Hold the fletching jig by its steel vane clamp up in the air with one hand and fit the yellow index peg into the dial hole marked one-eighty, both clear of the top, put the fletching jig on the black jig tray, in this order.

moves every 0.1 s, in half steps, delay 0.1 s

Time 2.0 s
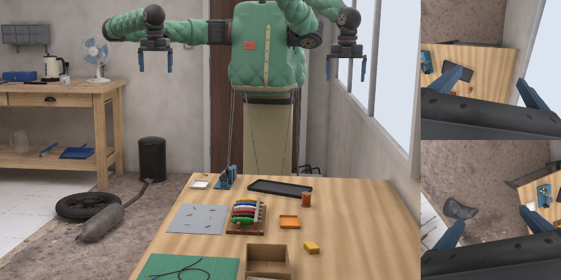C513 R447548768500600500595500469110e390507881 L624553723500600500595500469110e560435814

Le537484487
R504500503500502500460 L506500497500502500460e531492486
R511508507501506494460 L506508487501508494460e501528476
R518522514504512487460 L508520471504520487460e479560462
R531544520509524477460 L513536442509536475460e471592445
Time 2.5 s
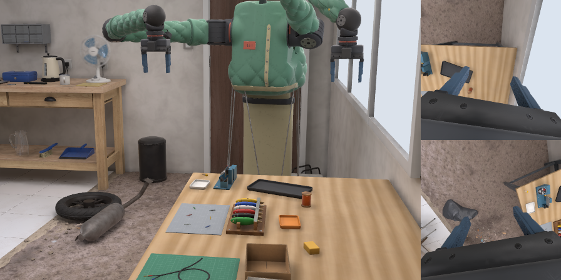C513 R448551770505600501593496465070e389509882 L625555720505600501592496462066e564435811

R543558523514534466466 L518548415512550464470e470618433
R555560521515540460500 L523554396513558456500e469636431
R560552515517542460500 L524546386510560452500e474640435
R564544510519542459500 L523536378508562451500e477640442
R563534502519544459500 L518526373504562451500e484636450
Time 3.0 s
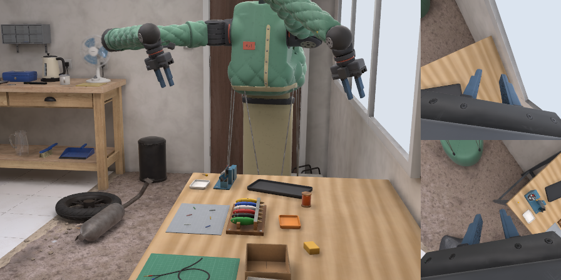C513 R461566773539592508571476434036e388521885 L630567692542591500557474422036e557463798

R560526495517544460500 L510516370502562453500
R559520487517544462500 L500508369500562454500
R556512479519544461500 L488500369500562452500e500630466
R551508471520544463500 L475496368500564452500e508622469
R546504462520544463500 L466490371498564452500e516610470
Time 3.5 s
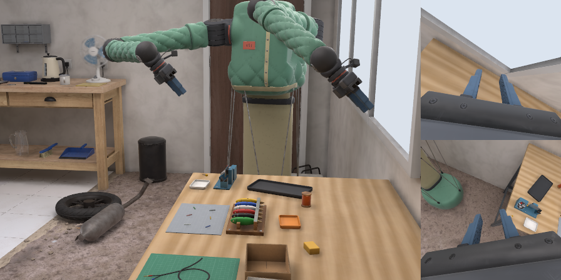C513 R475572769569572500529473408036e389532886 L628570657568567470493465406036e555490790

R545498456520546463500 L454486377498564452500e521604473
R540496453520546463500 L441480382498564452500
R536494449520544463500 L430478392500564452500
R529494444522544465500 L417480403500564450500
R525494440522546465500e519534477 L407482413502564449500
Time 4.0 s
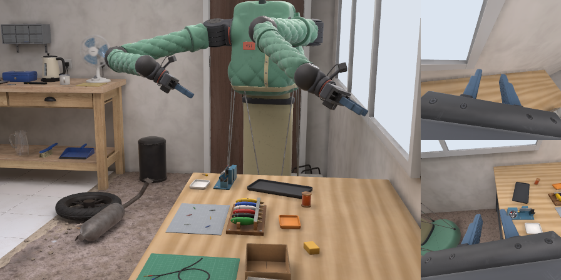C513 R485571754586546478479493403036e391542885 L608566625561535429428487432036e557511787

R518492435522546463500 L394486425503564447500
R514492434522546465500 L392486439503562447500
R508494433522546465500 L381496454503560447500
R502494431522546465500 L379500467503560445500
R496498432522544465500 L379508481505558445500
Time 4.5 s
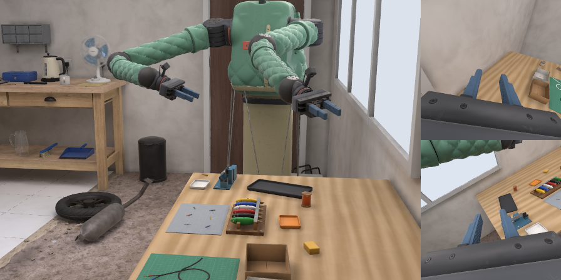C513 R486571736583526450445524420036e394548882 L578565611528518406407531478036e556527788

R493498430524546465500 L376518493507558443500
R490502433524546465500 L380524509507556443500
R484504434524546465500 L382532523509556440500
R478510436522544465500 L387536532507552443500e519582510
R476512436524544465500 L389544544507554441500
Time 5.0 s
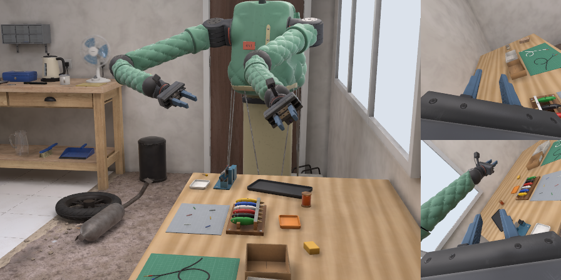C513 R482573720567516428433555451036e397550877 L549571613494519402431570518036e551545795

R476520440524546465500 L394556558508554438500
R473520445524546467500 L403554564508552438500
R474526455524542469500 L418552571507550445500e524572515
R473526459524540469500 L425554578507548447500e540590515
R473534463524542469500 L436558585507548447500e552596514
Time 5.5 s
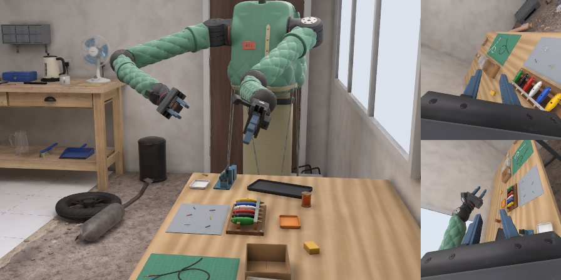C513 R474580706540518410444582491036e400541868 L524586630466538414489589544036e550568805

R474540467526544468500e530476448 L442556586506546449500e558586511
R476546473528544468500 L461544571505538461500e559562501
R477548479528542468500 L474528548503526475500e549534490
R482554484530544468500 L489510526502514488500e536510481
R485558492531544470500
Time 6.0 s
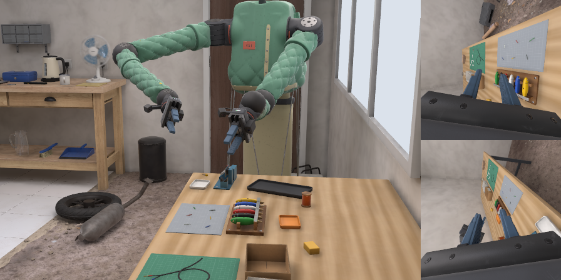C513 R467593699512533406474592529036e406534858 L513597646458554427529584545036e559586810

R492560499533544470500 L502492504500502500500
R497562504533542470500
R506564513534542469500
R513568521535542471500 L502496502
R519564526537540473500
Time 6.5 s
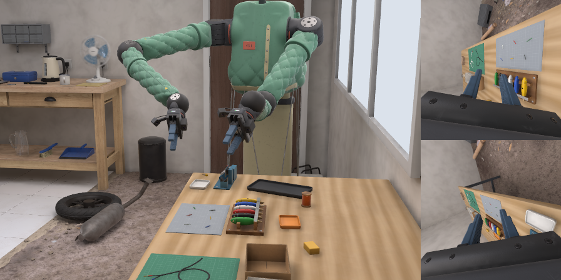C513 R466611701490559420516580557036e413532849 L513597646458554427530584545036e560586810

R528564533539538473500e549510454
R535560540541538473500e549512456
R544556545541536475500e549522460
R555552552543534474500e553528457
R563548557545532476500
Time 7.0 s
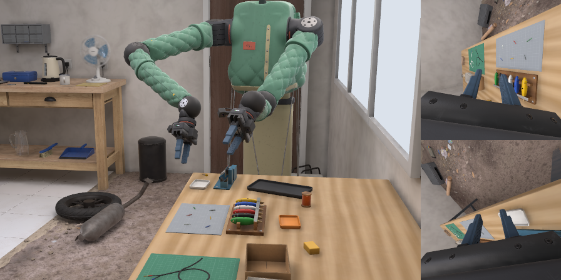C513 R476627711486586451554548569036e422534841 L513597646458554427530584545036e560586810

R568538560546530478500
R572528560546526478500 L504496501
R571520556542522481500
R569514554540518483500e553530469
R554508542531514488500
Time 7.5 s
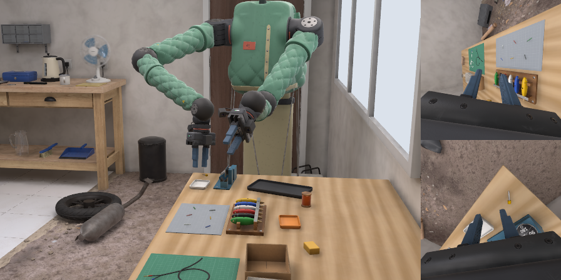C513 R494636726497599490575509566036e432540834 L514597646458554427530584545036e560586810

R536500528519508492500
R518500514510504497500
L500496502
hold
L502496502
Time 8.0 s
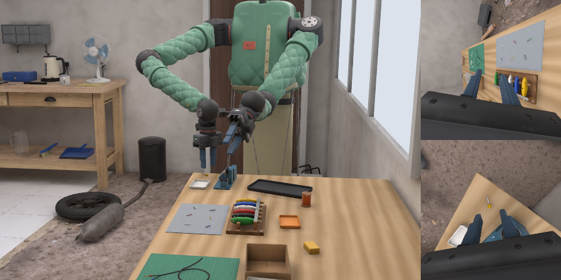C513 R498636729500600500578500563036e434542833 L513597646458554427530584545036e560586810

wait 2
R502496504 L504496503
R502494504 L507494505
hold
L502494502
hold
